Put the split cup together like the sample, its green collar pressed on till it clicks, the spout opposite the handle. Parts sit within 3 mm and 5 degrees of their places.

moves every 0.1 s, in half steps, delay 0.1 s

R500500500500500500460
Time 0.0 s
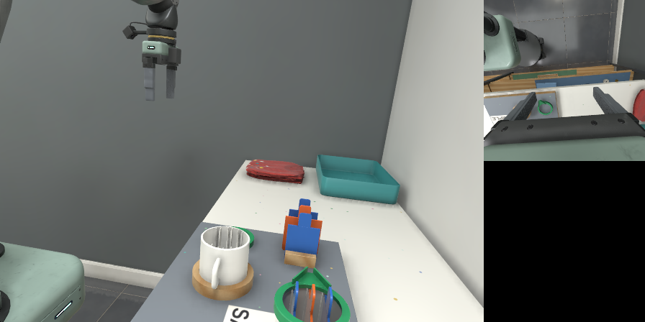C515 R454517457500600500517500599110e416461375

R506500496500500500460
R515502489500500500460
R535508476500500500460
R554516461500500500460
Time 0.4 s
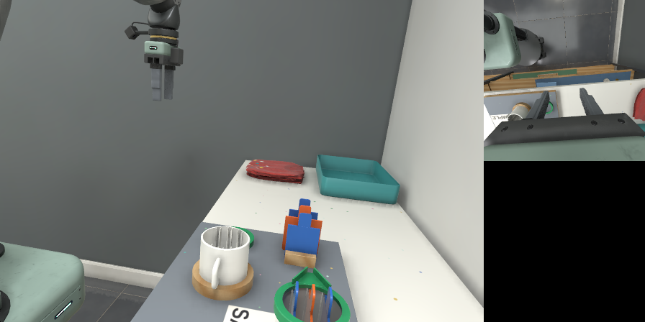C515 R459518453500600500517500599020e417460374

R571524450
R583534441
R588540437
R590540436
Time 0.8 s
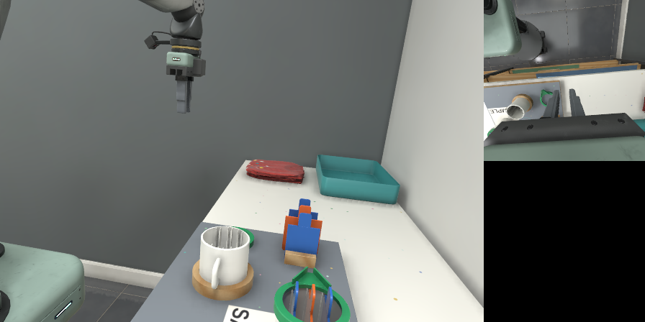C515 R475525442500600500517500599019e420460370

R588542437
R590544434
R590542436
R590542436
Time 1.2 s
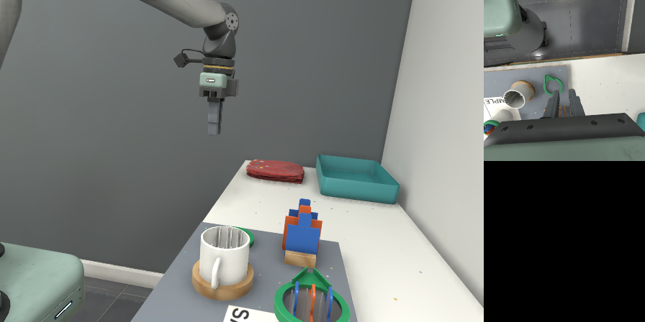C515 R496534428500600500517500599019e427461371

R588542437
R588542437
R590542434
R590542436e553526515
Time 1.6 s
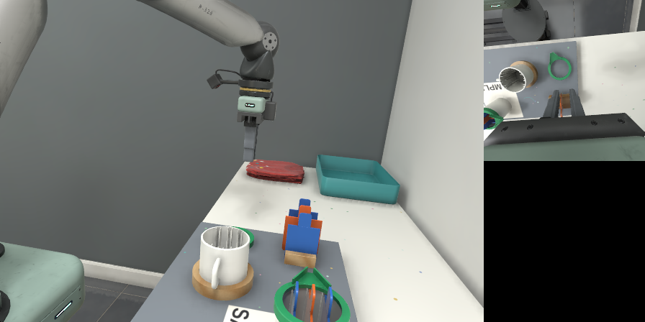C515 R516544413500600500517500599019e438465372

R586542439
R585542441
R573540445
R556536459
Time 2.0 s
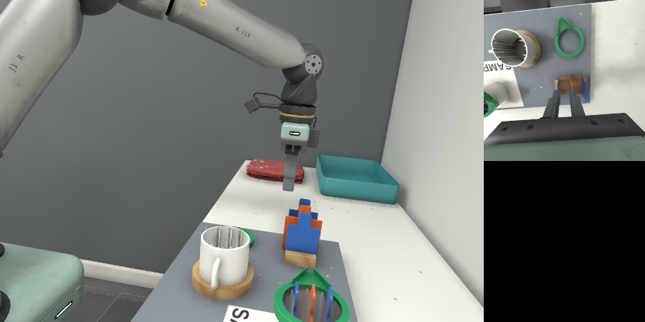C515 R534553400500600500517500599019e451472374

R535526476
R517516489
R506508498
hold
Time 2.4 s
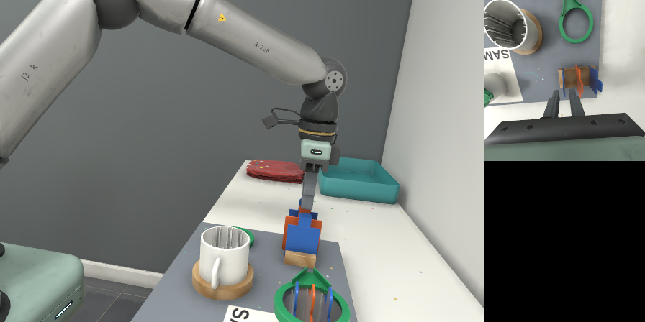C515 R539557397500600500517500599019e455475374

hold
hold
R498510498
R498522498
R498534498
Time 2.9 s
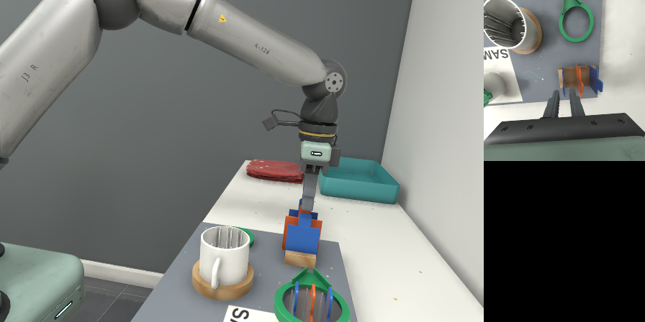C515 R539559396500600500517500599019e455475374

R500540500
R500532500
R500516500
hold
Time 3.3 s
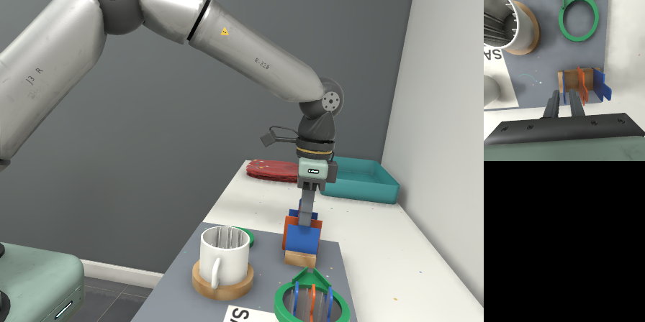C515 R539566396500600500517500599019e457476375

R500502500
R500502500500500500481
hold
hold
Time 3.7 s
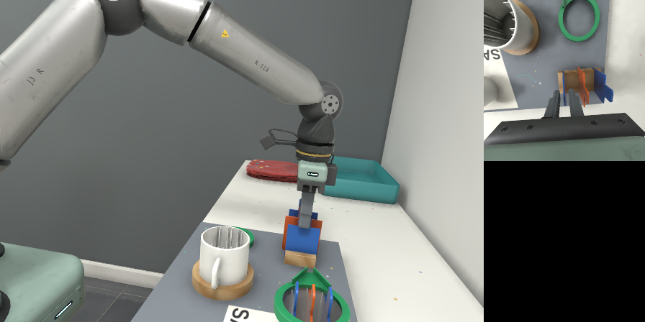C515 R539567396500600500517500599002e457476375

hold
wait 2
R500480500
R500456500500496500500
R496426498500486500500
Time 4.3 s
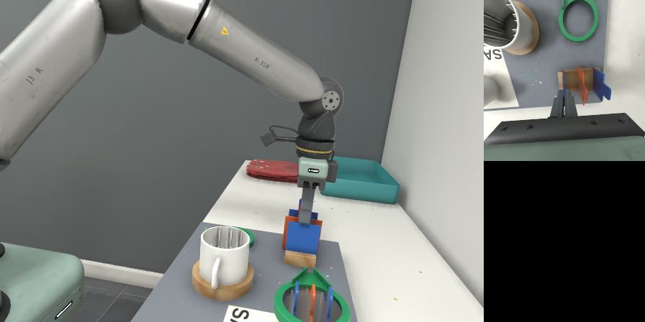C515 R539560396500600500514500599002e456475374

R490404495500474500500
R473402488500454500500
R459416482500438500500
R440448476500432500500
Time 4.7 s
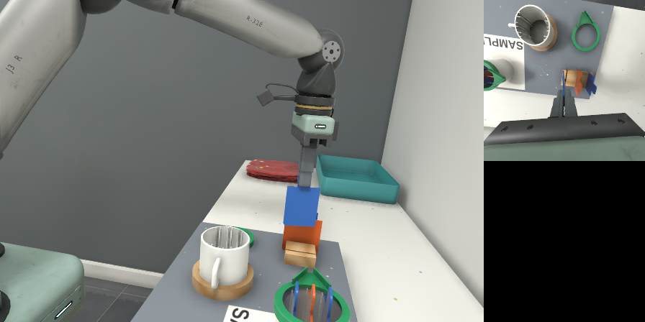C515 R534542394501600500482500598002e448468368

R424478469500432502500
R416492465498432502500
R414498463498432500500
R414500463500432500500
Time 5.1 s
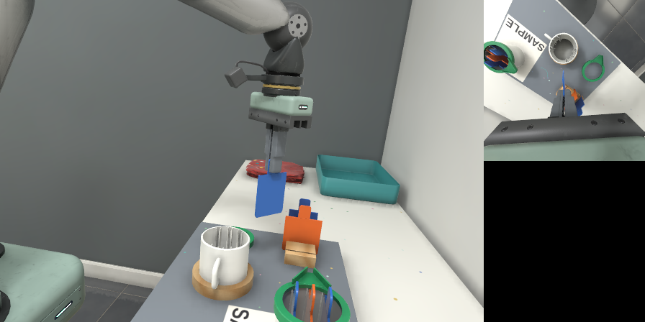C515 R515539386501600500435500576002e432460358

R416500465500432502500
R430500470500432502500
R445502477500434500500
R465506484498448500500
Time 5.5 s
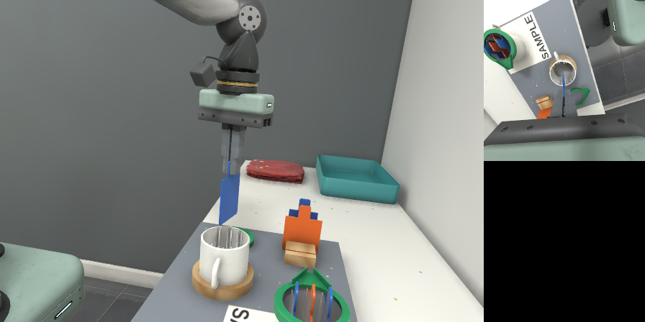C515 R498539379501600500404500528002e417456350

R479506491498464500500
R492506496500482502500
R498506498
R502504500500500500500
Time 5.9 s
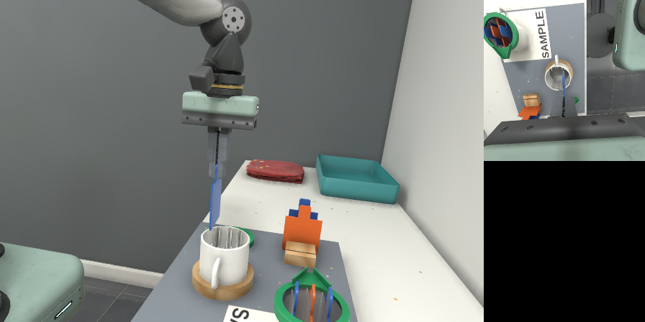C515 R497541378500600500401500517002e415456349

hold
hold
R500512500
R500524500500502500500
R500528500
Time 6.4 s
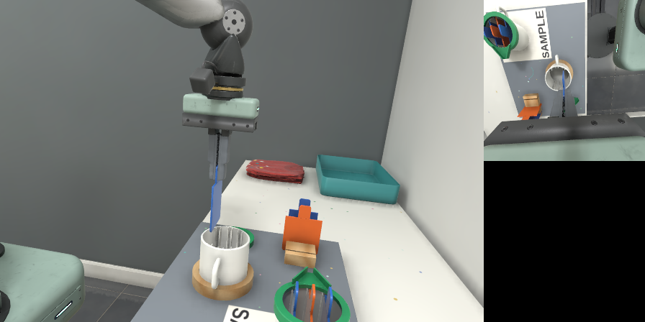C515 R497542378500600500401500517002e416456350

R500528500
R500532500
R500540500
R500552500
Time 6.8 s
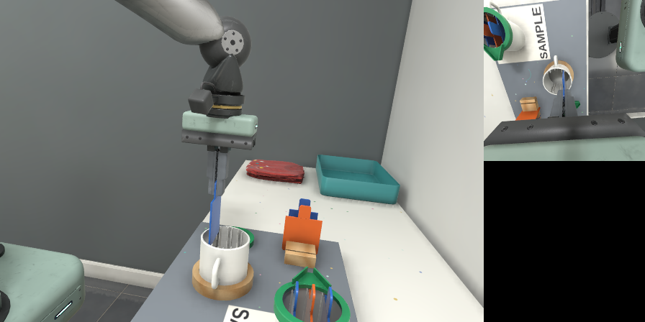C515 R497551378500600500402500518002e418456351

R500560500
R500560500
R500552500
R500534500
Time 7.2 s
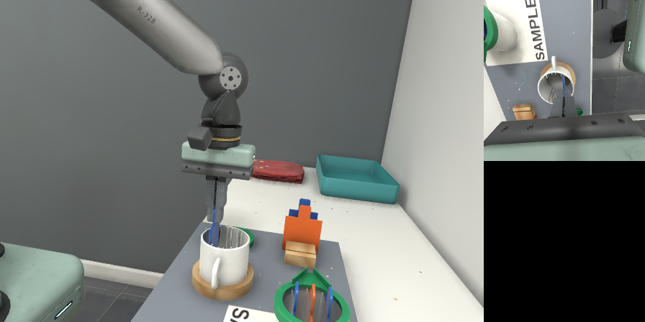C515 R497562378500600500402500518002e424458353

R500516500500500500510
R500504500500500500508
hold
R500500500
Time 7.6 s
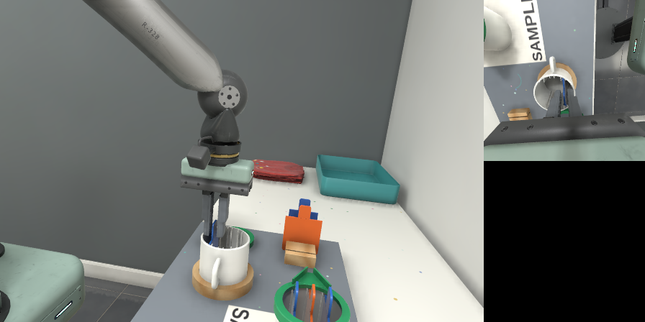C515 R497566378500600500402500518010e425458354

hold
hold
R500490500
R500476500
R500462500500504500500
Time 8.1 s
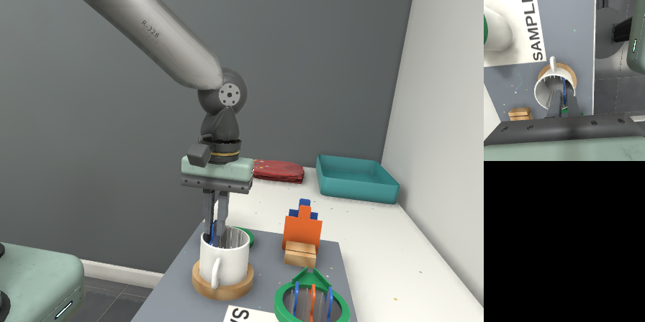C515 R497563378500600500402500518010e424457353

R500456500500512500500
R508466506500530500500
R519482513500548500500
R535494522500558500500
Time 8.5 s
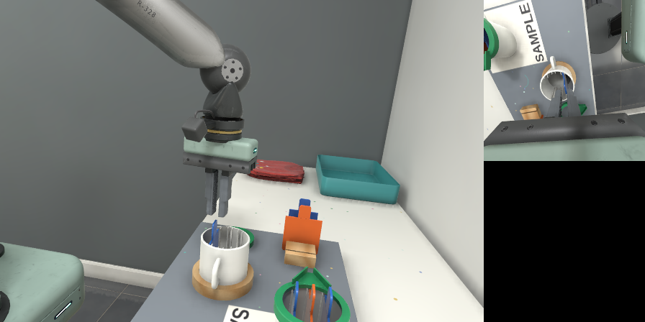C515 R499556379500600500408500539010e422457353

R550500531500562500508e544512531
R567502542500562500500e559518543
R579500551500562500500e567526548
R587500555500562500500
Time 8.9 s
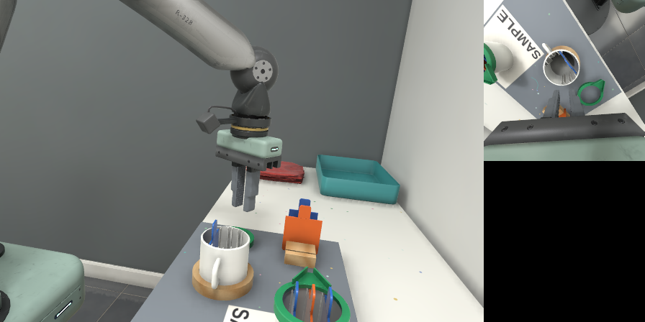C515 R513556388500600500437500577018e435461361

R590502557500562500500
R585502555502562498500
R581500551502562498500
R567500542500562500500
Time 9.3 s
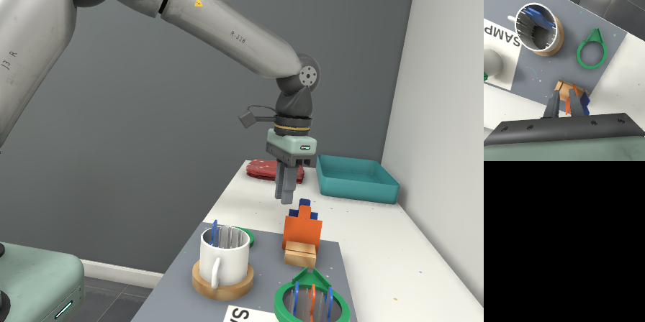C515 R532556401500600500480500598018e451471373

R552504533500558500500
R533504520500546498500
R519506513500530498500
R508506506500514498500
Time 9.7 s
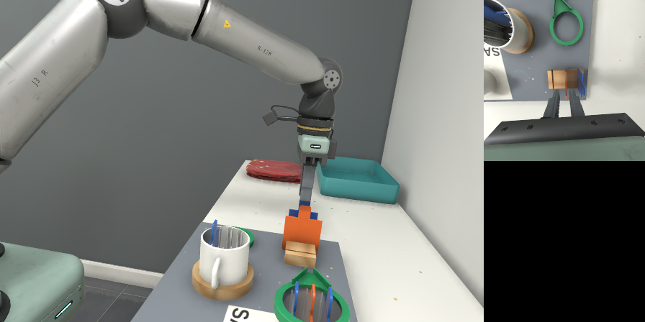C515 R541557406500600500515501599018e457478379

hold
R500502500502500500500
hold
hold
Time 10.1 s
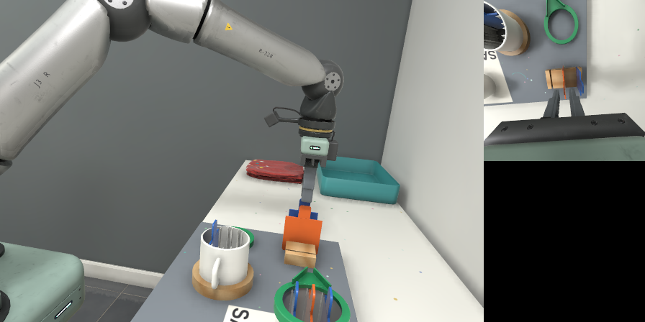C515 R541557406500600500517500599018e457478379

hold
R500510500
R500522500
R500536500
R500542500
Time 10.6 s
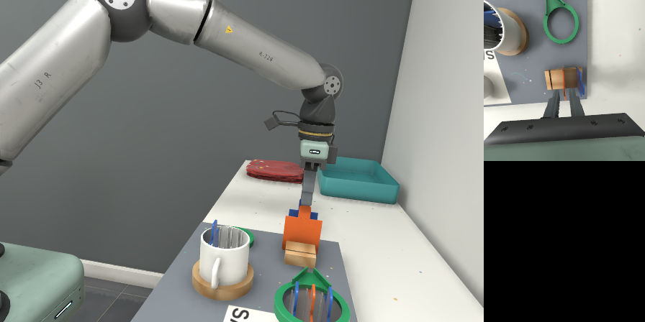C515 R541561406500600500517500599018e458479379

R500532500
R500516500
hold
hold
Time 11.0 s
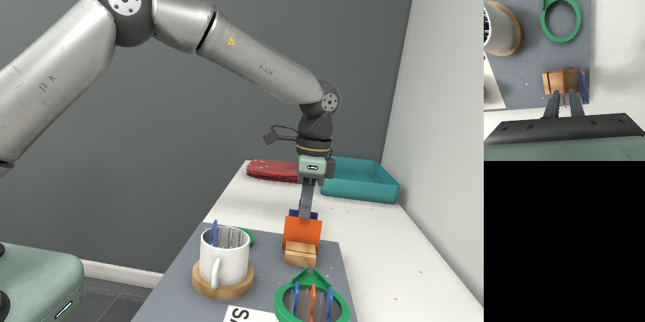C515 R541567406500600500517500599018e459480380

R500500500500500500482
hold
hold
hold
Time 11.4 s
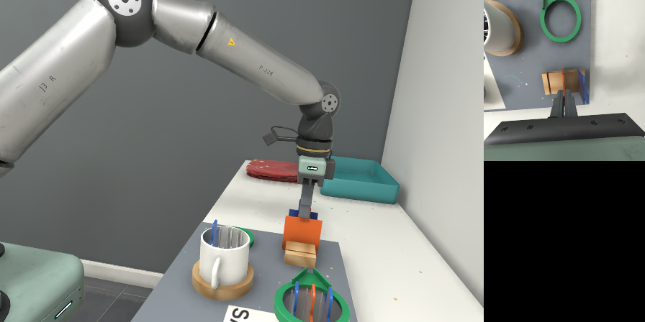C515 R541567406500600500517500599002e459480380

hold
hold
R500480500
R500456498500498500500
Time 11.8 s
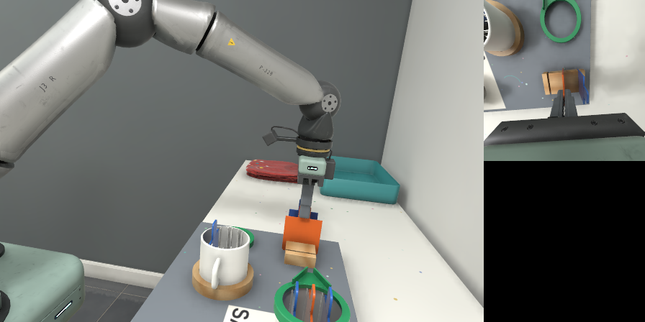C515 R541564406500600500517500599002e459479379

R498426498500486500500
R494406496500472500500
R481402485500454500500
R466414474500440500500
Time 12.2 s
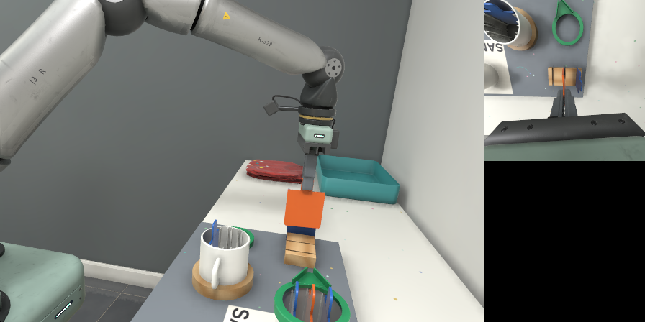C515 R538544404500600500489500599002e454474375

R448446461498434500500
R433478452498432500500
R420494443500430502500
R414498437500430502500
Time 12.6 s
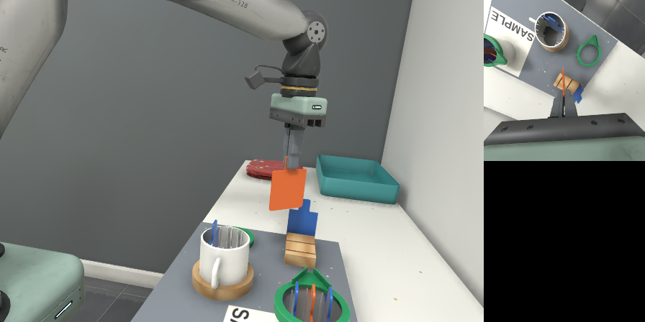C515 R525539394500600500446500584002e441464364

R416500439500432500500
R420500443498432500500
R431500450498432502500
R446500461500434502500
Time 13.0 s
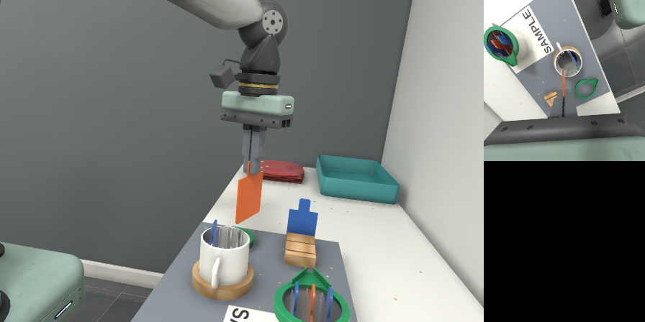C515 R507539381500600500411500545002e424457353

R466504474500448500500
R481506485500466500500
R492508494498482502500
R498506498
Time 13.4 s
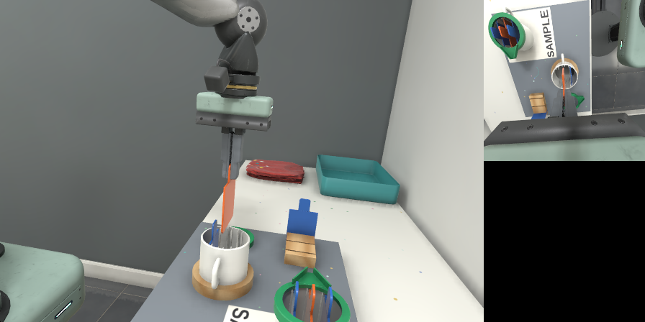C515 R502540377500600500401500517002e419456351

R500502500500500500500
hold
hold
hold
R500512500
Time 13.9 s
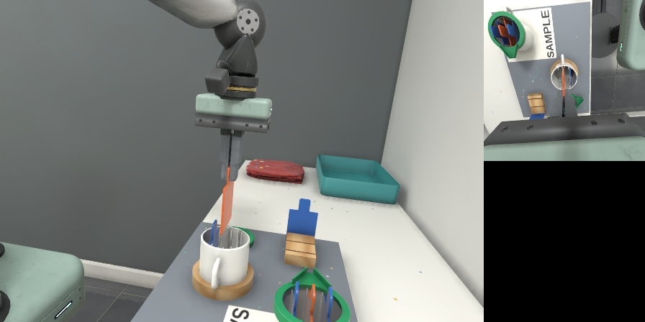C515 R502540377500600500401500517002e419456351

R502524500
R502528500
R500528500
R500534500
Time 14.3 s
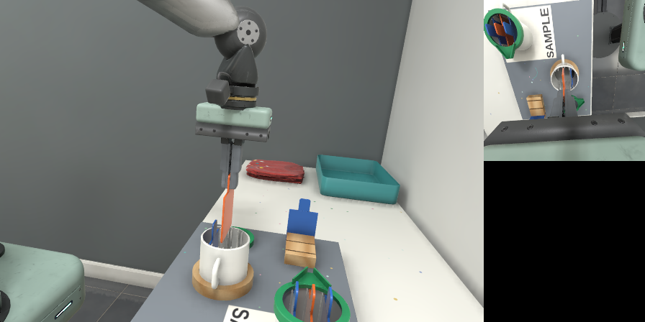C515 R502546377500600500402500517002e421457351

R500540500
R500550500
R500560500
R500562500
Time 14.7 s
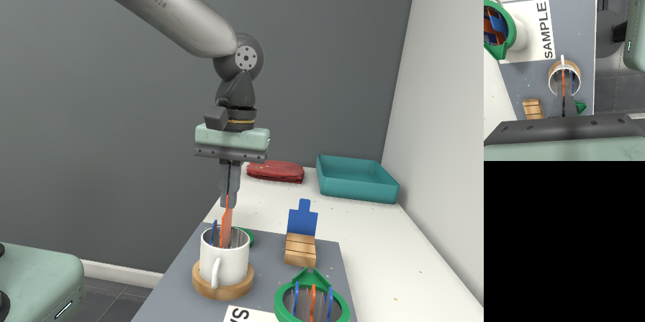C515 R502556377500600500402500517002e425458353

R500554500
R500534500
R500516500500500500510
R500504500500500500508
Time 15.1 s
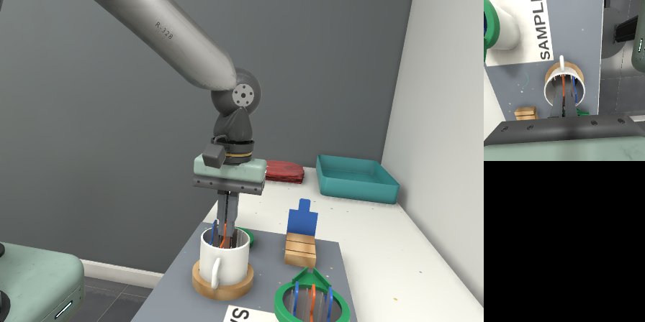C515 R502566377500600500402500517002e429459355

hold
R500500500
hold
hold
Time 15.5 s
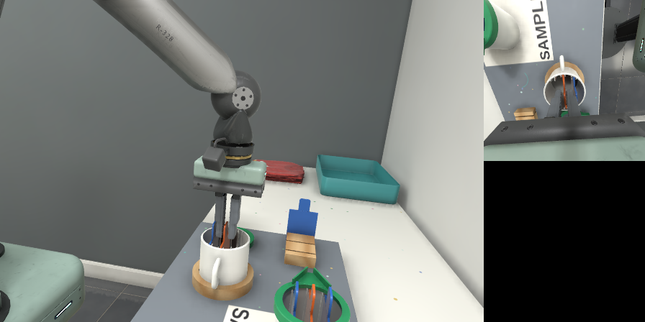C515 R502566377500600500402500517010e429459355

hold
R500490500
R500476500500502500500
R500462500500506500500
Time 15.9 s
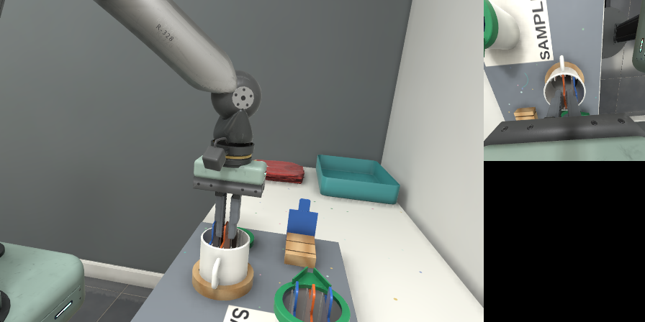C515 R502564377500600500402500518010e428458354

R500456502500512500500
R508466507500530500500
R519482517500548500500
R534494532500556500500e526510526
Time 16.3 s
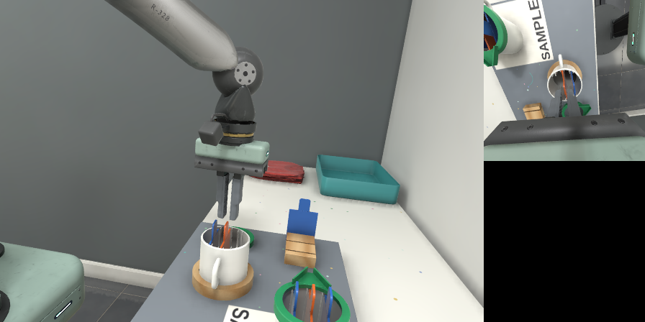C515 R503556378500600500406500534010e427458354

R547500545500560500508
R562502560500562500500
R574500568500562500500
R579500573500562500500
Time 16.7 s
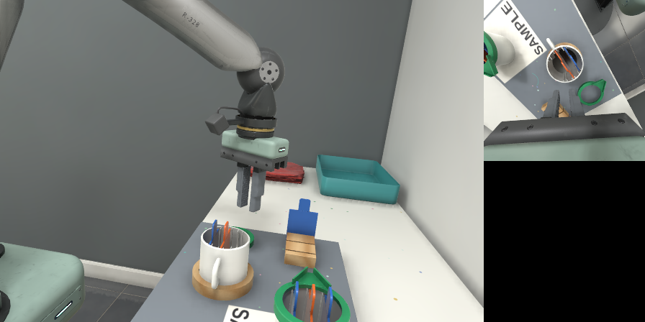C515 R515556390500600500432500573018e439463364

R579502573500562498500
R576500571500564498500
R572500572502564500500
R564502560502562498500
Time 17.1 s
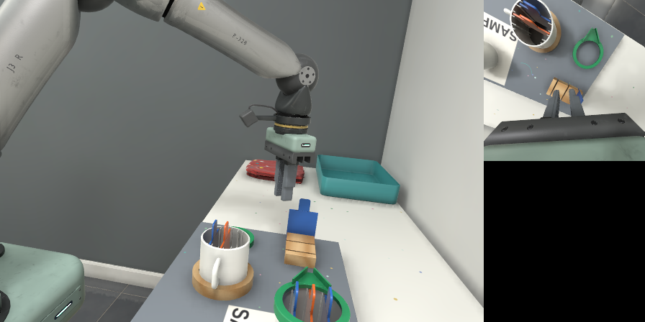C515 R532556406499600500474500597018e453474377

R551502547500558498500
R534504530500544500500
R519508517500530500500
R508506507
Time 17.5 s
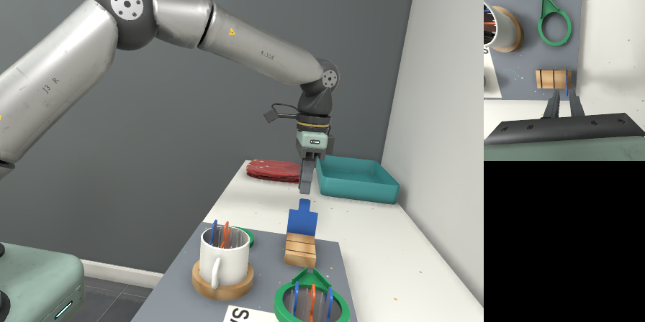C515 R542557415499600499513501599018e460482383

R502504504502504498500
R500502500
hold
hold
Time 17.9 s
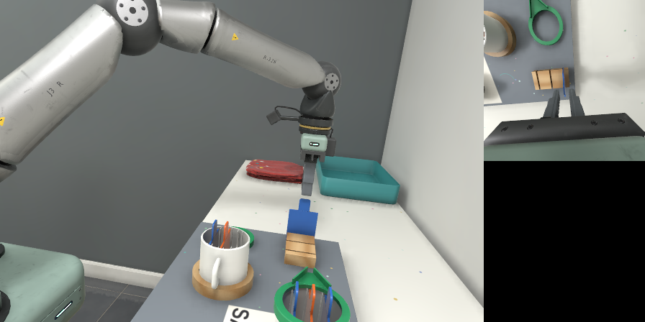C515 R543557416500600500517500598018e460482383

hold
R500510500
R500522498
R500536500
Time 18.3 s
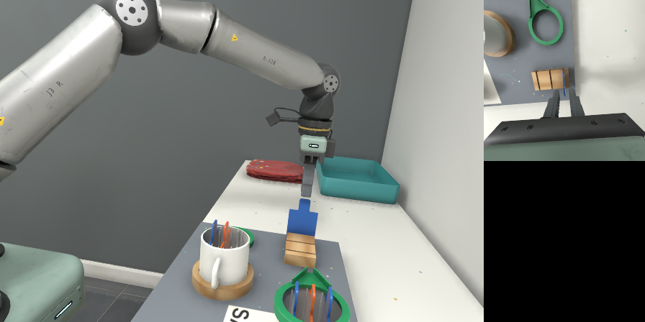C515 R543560416500600500517500599018e460483384

R500542500
R500532500
R500514500
R500506500
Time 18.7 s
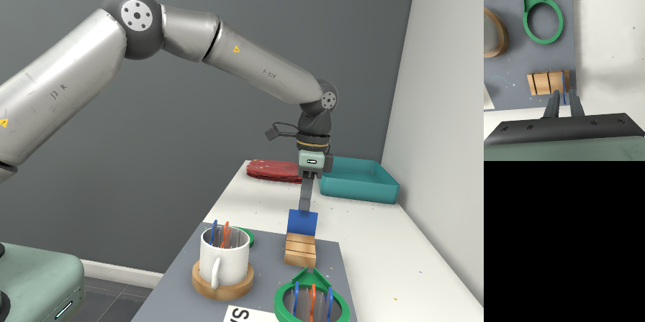C515 R543566416500600500517500599018e461484384

hold
hold
R500500500500498500482
hold
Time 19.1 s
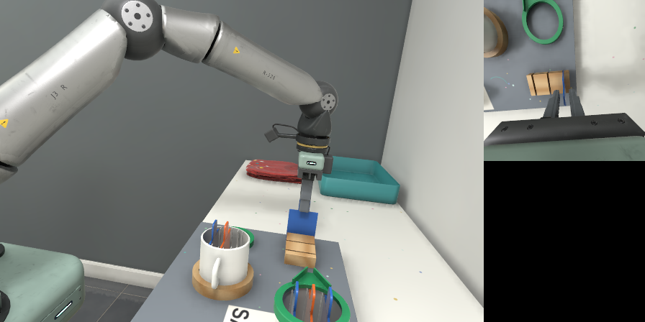C515 R543567416500600500516500599002e461484384

hold
hold
hold
hold
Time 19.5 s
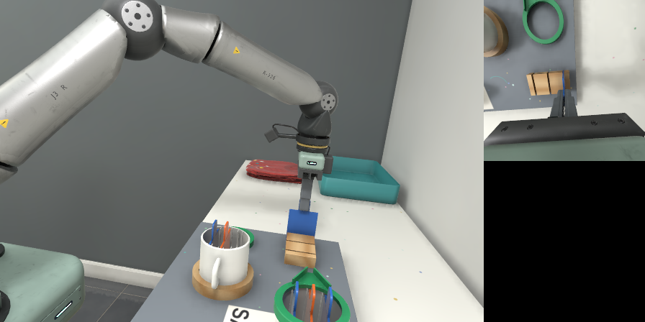C515 R543567416500600500516500599002e461484384

R500480500
R500456498
R498428498500488500500e488486495
R496406494500474500500
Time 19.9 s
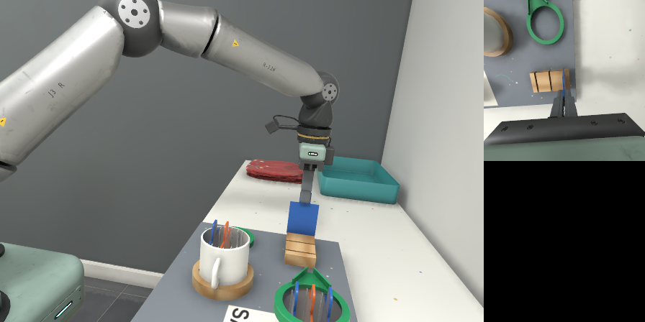C515 R542555416500600500509500600002e459482383

R483404483500456500500
R470416466500440500500
R453444449498432502500
R440474436498432502500
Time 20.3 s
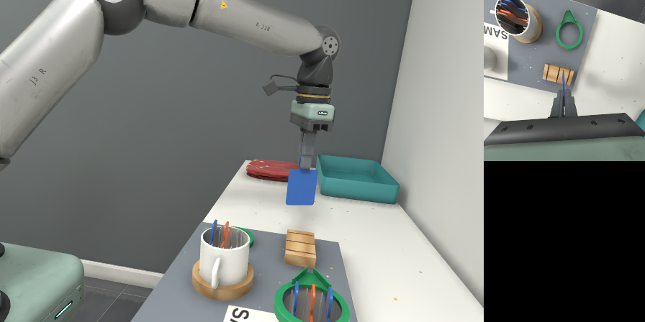C515 R534539407500600500464500593002e452473375

R429492424500434500500
R423498417500432500500
R423500415500432502500
R427500420500432502500
